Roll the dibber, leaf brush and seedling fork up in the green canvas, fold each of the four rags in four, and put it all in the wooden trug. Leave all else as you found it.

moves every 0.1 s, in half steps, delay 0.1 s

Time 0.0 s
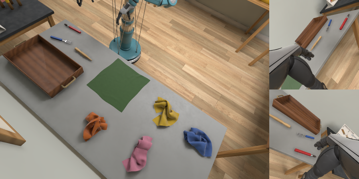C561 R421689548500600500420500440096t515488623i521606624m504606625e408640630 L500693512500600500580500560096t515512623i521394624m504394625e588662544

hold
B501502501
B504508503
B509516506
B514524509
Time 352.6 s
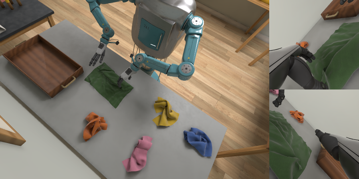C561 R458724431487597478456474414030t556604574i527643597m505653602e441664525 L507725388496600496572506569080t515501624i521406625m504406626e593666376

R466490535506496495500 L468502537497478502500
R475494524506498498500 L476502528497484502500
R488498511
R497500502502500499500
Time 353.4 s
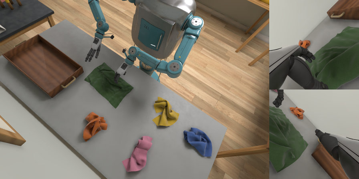C561 R451722439490598482457480412030t556604574i527643597m505653602e441657534 L500726395495600492559509580080t515501624i521406625m504406626e580671382

Rt522471519i497485514m500488510
Rt516440537i495472523m499476518
Rt485415546i495471520m499465518
Rt447410534i497481512m500466513
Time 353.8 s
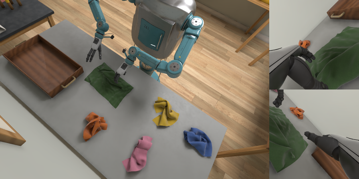C561 R451722439490598482457480412049t576567599i523625614m504637615e441657534 L500726395495600492559509580080t515501624i521406625m504406626e581671382

Rt444436516i499486507m500476507
Rt465465501
Rt488486497
Rt493495498 Lt500497500i500503500m500502500
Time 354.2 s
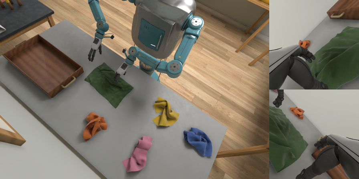C561 R451722439490598482457480412096t521491624i521607624m504607625e441657534 L500726395495600492559509580080t515501624i521406625m504406626e581671382

Rt494498499 L498504504503500500500t500496501m500501500
L496508505t500491501i500506501m500502500
L495510506502502499500t500499500i500501500m500500499
L494510505m500502500
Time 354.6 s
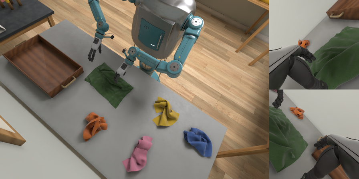C561 R451722439490598482457480412096t515488623i521606624m504607626e441657534 L500727396495600494559508580071t515495625i521410626m504407626e580671382

L495510504502502499500m500501500
L496510505i500499500
L496510505503500498500
L495510506
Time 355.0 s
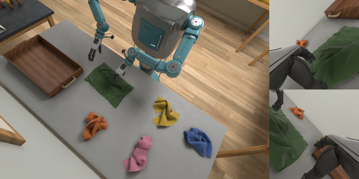C561 R451722439490598482457480412096t515488623i521606624m504607626e441657534 L499729397495600495560507579074t515498624i521409625m504408625e579672383

L494510505502502499500
L495510506
L496510505502502499500
L495510504503502498500
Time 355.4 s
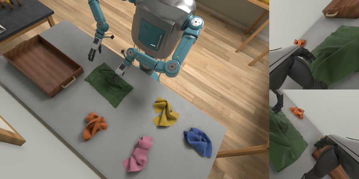C561 R451722439490598482457480412096t515488623i521606624m504607626e441657534 L498731399496600496561505579074t515498624i521409625m504408625e578673384

L497510502503502498500
L495510504502502499500
L496510505502502499500
L495510504503502498500e494496502
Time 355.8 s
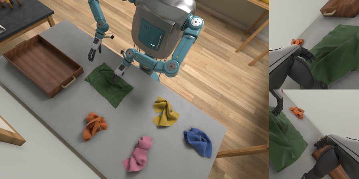C561 R451722439490598482457480412096t515488623i521606624m504607626e441657534 L497733399498600498562503578074t515498624i521409625m504408625e578674385

L495510504503502498500
L495510504
L496510505502502499500
L496510505503502498500
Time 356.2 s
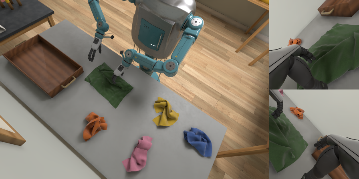C561 R451722439490598482457480412096t515488623i521606624m504607626e441657534 L496735400499600499563501577074t515498624i521409625m504408625e576674385

L497510502
L498512501
L500512500
L500512500
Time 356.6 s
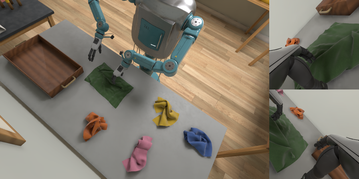C561 R451722439490598482457480412096t515488623i521606624m504607626e441657534 L496737401500600501564499577074t515498624i521409625m504408625e576675386

L498512501
L498512501
L500512500
L500512500
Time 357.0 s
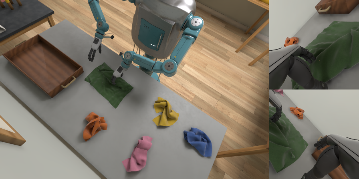C561 R451722439490598482457480412096t515488623i521606624m504607626e441657534 L495740401500600501564499577074t515498624i521409625m504408625e576676387

L498512501
L498510501
L500508500
L500506500
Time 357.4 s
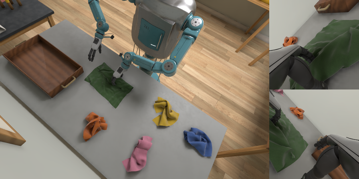C561 R451722439490598482457480412096t515488623i521606624m504607626e441657534 L495742401500600501564499577074t515498624i521409625m504408625e576677388

L500504500
hold
hold
hold
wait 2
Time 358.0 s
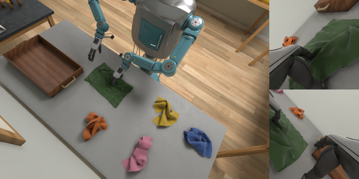C561 R451722439490598482457480412096t515488623i521606624m504607626e441657534 L495743401500600501564499577074t515498624i521409625m504408625e576678388

hold
Lt500498500i500502500m500502500
L500502500498502501500t500495500i500505500m500505500
hold
L501502502t500493500i500507500m500507500
L501500502502500499500
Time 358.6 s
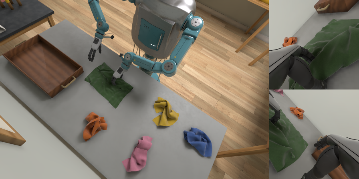C561 R451722439490598482457480412096t515488623i521606624m504607626e441657534 L495743401500600500565500576066t515494624i521413625m504413625e576678388

L501500502503500498500t500496500i500505500m500505500
L500498500505500496500t500496500i500505500m500505500
L500498500506500495500t500496500m500505500
L500498500508500494500t500495500i500505500
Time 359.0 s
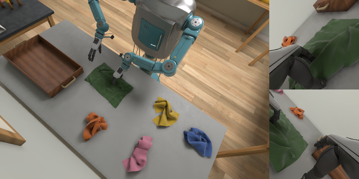C561 R451722439490598482457480412096t515488623i521606624m504607626e441657534 L495743401502600503564497576057t515490624i521416625m504419625e576678388

L500498500507500492500t500501500i500505500m500505500
L500500500505500494500t499500500m500505500
L500500500506500495500t500499500i500505500m500505500
L500500500506500495500t500499500i500505500
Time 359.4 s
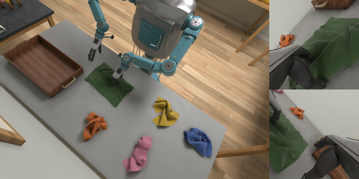C561 R451722439490598482457480412096t515488623i521606624m504607626e441657534 L496742401506600507564491576057t515493624i521419626m504422626e575677388

L500500500506500495500t500499500i500505500
L500500500506500495500i500505500e494490499
L500500500505500496500t500497500i500501500
L500500500505500496500t500492500i500503499m500502499
